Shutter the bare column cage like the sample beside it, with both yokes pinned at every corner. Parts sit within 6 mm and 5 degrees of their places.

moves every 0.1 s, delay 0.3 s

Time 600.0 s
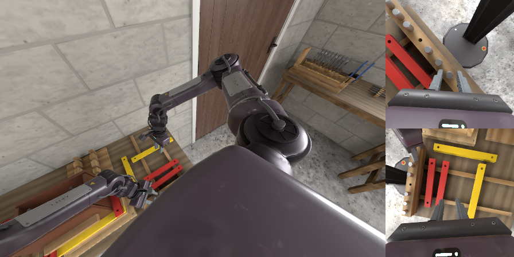C554 R457660335483596480423500564028e534556353 L454687279538592493482500402034e406571233

hold
hold
hold
hold
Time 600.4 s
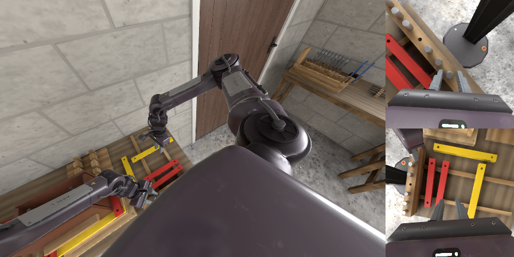C554 R457660335483596480423500564028e533556353 L454688279538592493482500402033e406571233

hold
L501498499
L501490499
L500480499
L499475499
L500473498
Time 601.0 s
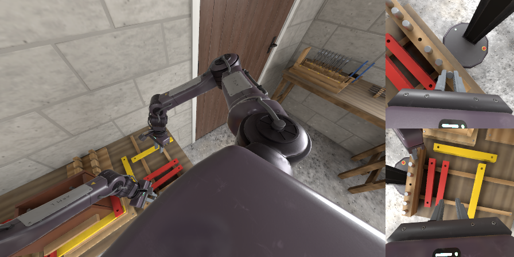C554 R457660335483596480423500564028e533556353 L454688279538592493482500402016e406571233

L500471498
L499469498
L496461495500498500500
L492451492500497500500e486469482
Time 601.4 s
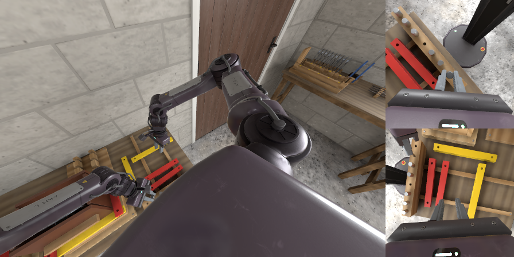C554 R457660335483596480423500564028e533556353 L454678279537592493482500402016e403565231

L488446489500496500500e485466477
L485446486500495500500e486466471
L481447483500493500500
L477449481499492500500
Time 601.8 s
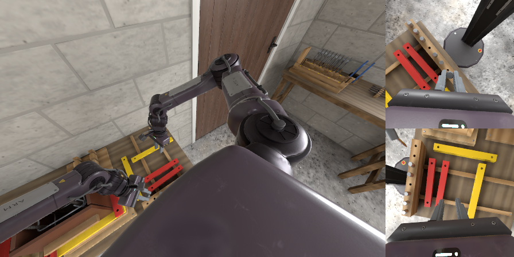C554 R457660335483596480423500564028e534556353 L452661277537593495484500401016e398554225

L471455477499491500500
L466460474500490499500
L461466470500489499500
L458472468499488500500e503488447
